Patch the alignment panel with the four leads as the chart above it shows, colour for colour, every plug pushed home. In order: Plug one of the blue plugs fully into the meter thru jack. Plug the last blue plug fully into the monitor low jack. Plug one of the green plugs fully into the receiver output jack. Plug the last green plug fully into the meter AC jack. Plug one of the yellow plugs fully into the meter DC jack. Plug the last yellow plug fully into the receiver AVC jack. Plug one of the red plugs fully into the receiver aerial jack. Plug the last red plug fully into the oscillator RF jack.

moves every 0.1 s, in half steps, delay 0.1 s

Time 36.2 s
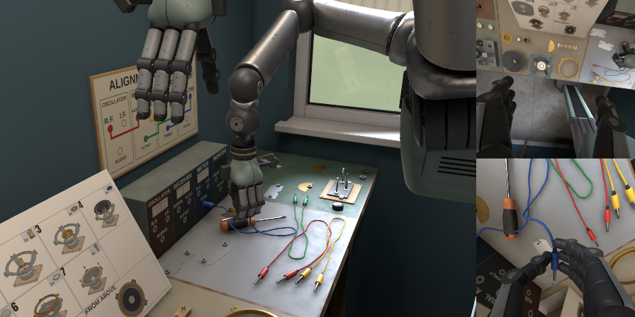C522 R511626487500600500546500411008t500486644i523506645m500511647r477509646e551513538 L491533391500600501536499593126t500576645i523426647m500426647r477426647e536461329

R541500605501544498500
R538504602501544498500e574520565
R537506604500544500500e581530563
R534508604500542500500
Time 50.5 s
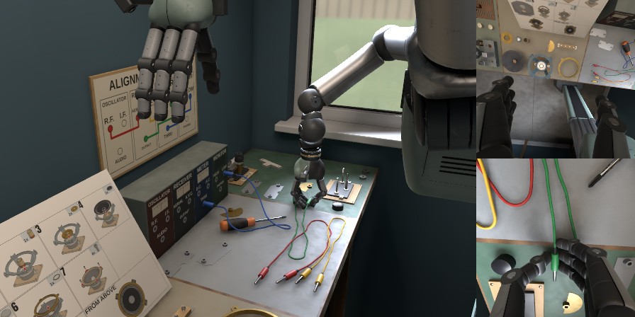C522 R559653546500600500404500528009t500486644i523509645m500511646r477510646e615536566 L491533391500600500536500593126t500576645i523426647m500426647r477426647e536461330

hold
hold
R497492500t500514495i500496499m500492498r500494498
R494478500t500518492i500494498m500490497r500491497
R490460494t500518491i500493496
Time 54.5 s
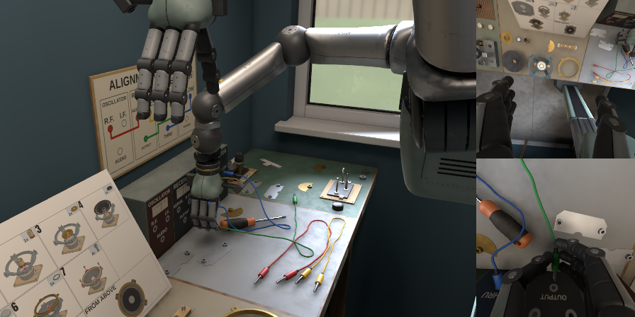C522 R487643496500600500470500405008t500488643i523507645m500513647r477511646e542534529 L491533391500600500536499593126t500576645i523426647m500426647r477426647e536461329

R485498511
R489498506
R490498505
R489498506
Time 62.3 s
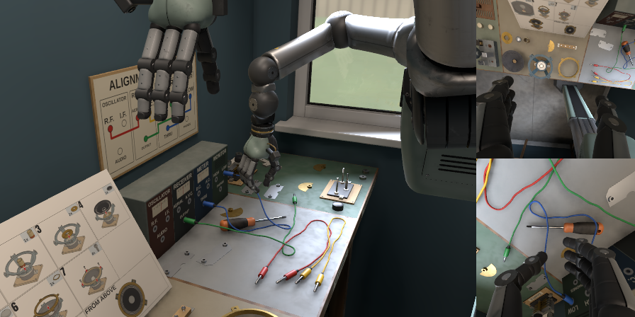C522 R523627525498600504409499459027t500477644i523521647m500521646r477521647e581527560 L491533391500600500536499593126t500576645i523426647m500426647r477426647e536461329

R575532560497546500500
R573544556497542500500
R569550552497536500500
R555548543497526500500
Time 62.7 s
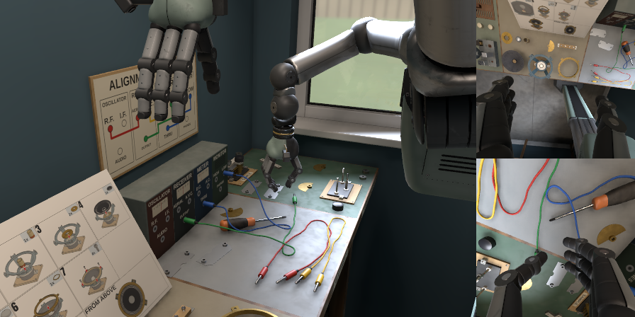C522 R541636540499600501400499497027t500477644i523521647m500521646r477521647e604533566 L491533391500600500536499593126t500576645i523426647m500426647r477426647e536461329

R542540531498516499500
R525528520500508500500
R513518509
R506508502
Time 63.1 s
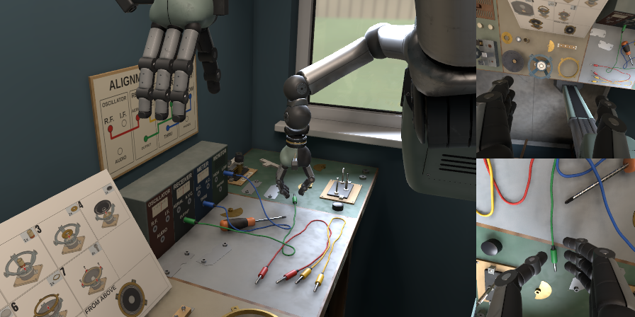C522 R548644546500600500400500508027t500477644i523521647m500521646r477521647e609535566 L491533391500600500536500593126t500576645i523426647m500426647r477426647e536461329

hold
hold
hold
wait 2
R498496496
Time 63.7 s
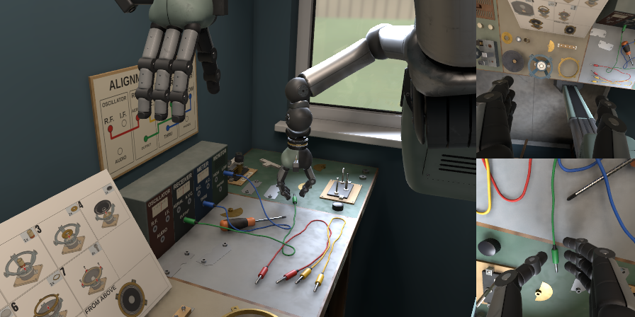C522 R549645547500600500400500508027t500477644i523521647m500521646r477521647e610535566 L491533391500600500536500593126t500576645i523426647m500426647r477426647e536461329

hold
hold
hold
R505510504e492494501
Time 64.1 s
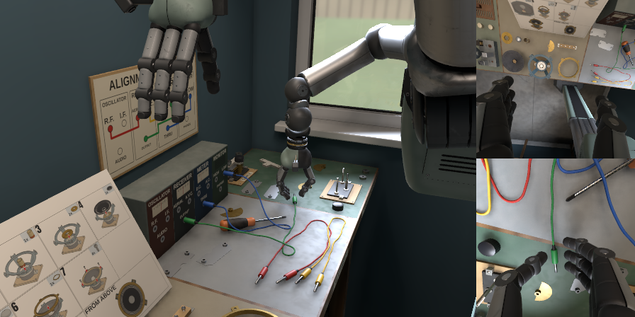C522 R548645547499600500400499508027t500477644i523521647m500521646r477521647e610535566 L491533391500600500536500593126t500576645i523426647m500426647r477426647e536461329

R506520511e490500499
R504530511
R505536507
R503530503501500498500
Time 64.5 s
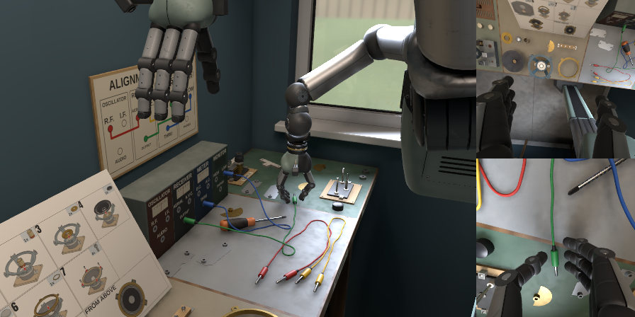C522 R549650549500600500400500508027t500477644i523521647m500521646r477521647e608536566 L491533391500600500536500593126t500576645i523426647m500426647r477426647e536461329

R503518500
R501508498
Rt500500501i500502501
Rm500501501
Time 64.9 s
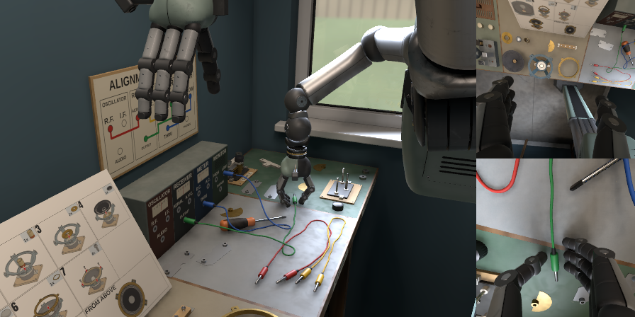C522 R549653549500600501400500508026t500477644i523519646m500521646r477520646e607537566 L491533391500600500536499593126t500576645i523426647m500426647r477426647e536461329

hold
Rt500501501i500500501m500500501r500500501
Rt500504501i500497501m500496501r500496501
Rt500505500i500496500
R504508498t500506500i500495500m500495500r500495500
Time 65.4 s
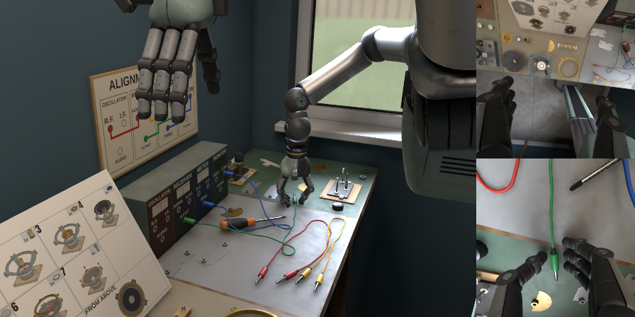C522 R549652549500600501400500508024t500478646i523518647m500519647r477519647e606537566 L491533391500600500536499593126t500576645i523426647m500426647r477426647e536461330

Rt500507500i500495500m500494500r500494500
Rt500507499i500495500r500494499
Ri500495500m500494500r500494500
Rt500507499m500494500
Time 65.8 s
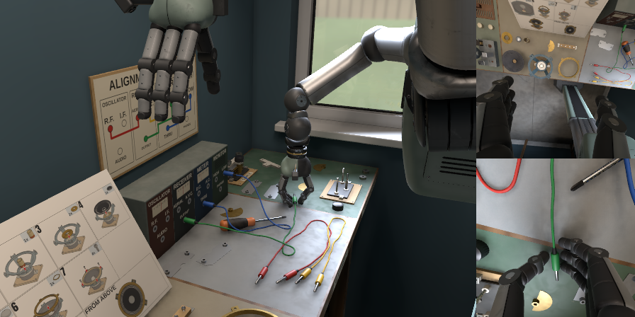C522 R549652549500600501400500508016t500482645i523512647m500515647r477512647e606537566 L491533391500600500536499593126t500576645i523426647m500426647r477426647e536461330

Rr500498500
Rt500502499m500499499
Rt500507497i500496498m500496498r500496498
Rt500512495i500494497m500493497r500493497
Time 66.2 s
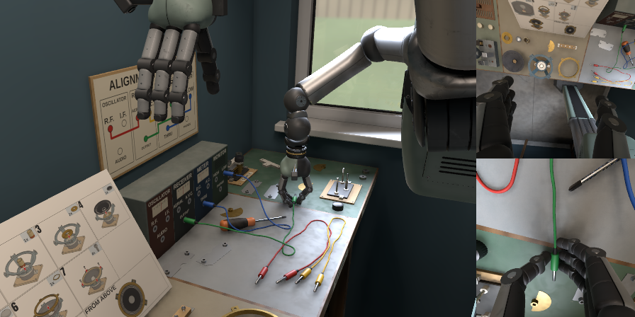C522 R549652549500600501400500508012t500484645i523510647m500513647r477511647e606537566 L491533391500600500536499593126t500576645i523426647m500426647r477426647e536461330

Rt500514495i500493498m500492498r500492498
Rt500513495m500493498r500493498
hold
hold
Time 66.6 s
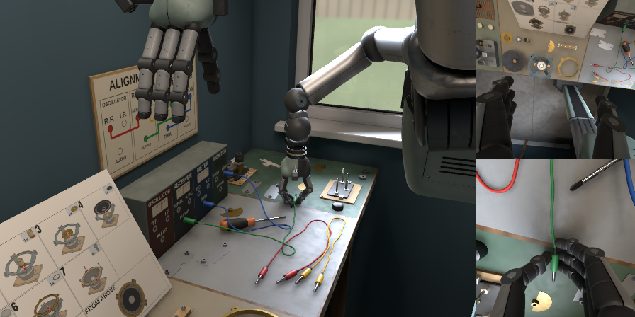C522 R549653549500600501400500508009t500486644i523508646m500512646r477509646e606537566 L491533391500600500536499593126t500576645i523426647m500426647r477426647e536461330

R504494498t500518492i500492496m500491496r500491496
R503478497t500520491i500491496m500489496r500490496
R495456493500494500500
R492440488500488500500
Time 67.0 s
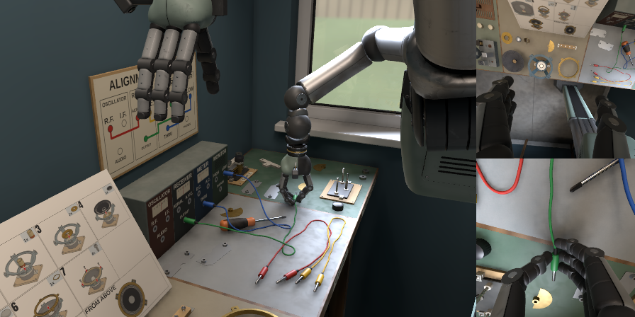C522 R549648549500600500400500506008t500487644i523507646m500512646r477509646e608536566 L491533391500600500536500593126t500576645i523426647m500426647r477426647e536461329

R484426478500474500500t500519491
R475420470500460500500r500489495
R468428464500452500500
R463444460500452500500e459472496
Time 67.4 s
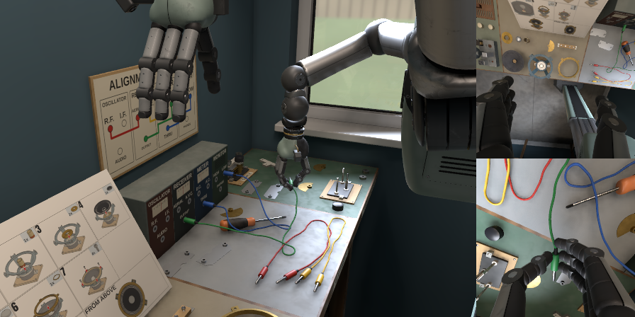C522 R545634544500600501401500484008t500487644i523507646m500512646r477509647e608532566 L491533391500600500536500593126t500576645i523426647m500426647r477426647e536461329

R457460455498452499500
R454476452498450499500
R454490449500452500500
R454498449500452500500
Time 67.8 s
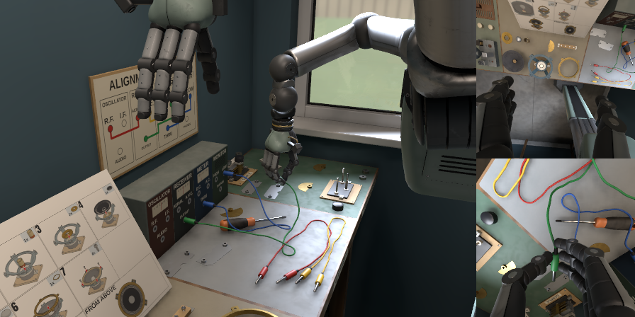C522 R534627533500600500416500446008t500487644i523507646m500512647r477509647e594527564 L491533391500600500536500593126t500576645i523426647m500426647r477426647e536461329

R453504451500452500500
R450508454500452500500
R443510458499452502500e429494472
R434510466499452502500
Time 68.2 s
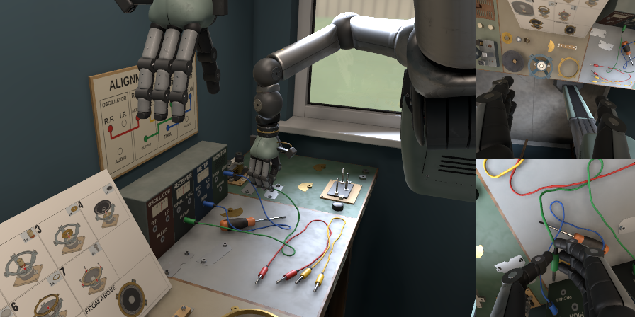C522 R524629524500600500438500422008t500487644i523507646m500512647r477509647e583527561 L491533391500600500536500593126t500576645i523426647m500426647r477426647e536461329

R427510486500454500500
R422512504500458500500
R432510517500472500500
R448506521500486503500
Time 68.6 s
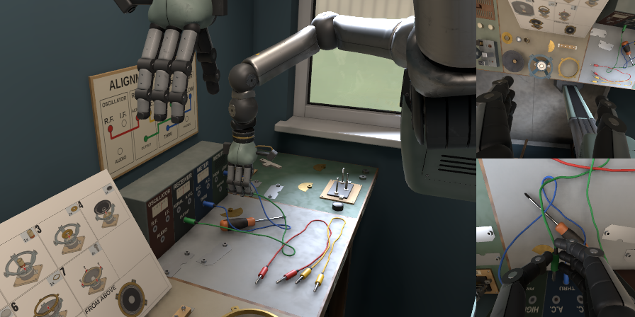C522 R507631522501600500466500406008t500487644i523507646m500512647r477509647e568527553 L491533391500600500536500593126t500576645i523426647m500426647r477426647e536461329

R467502516500494503500
R484500510
R496498505
hold
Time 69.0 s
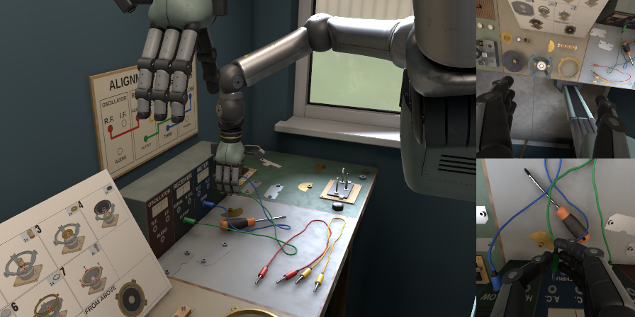C522 R501632525500600500470500404008t500487644i523507645m500512647r477509646e563528550 L491533391500600500536500593126t500576645i523426647m500426647r477426647e536461329

hold
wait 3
R504500501
hold
hold
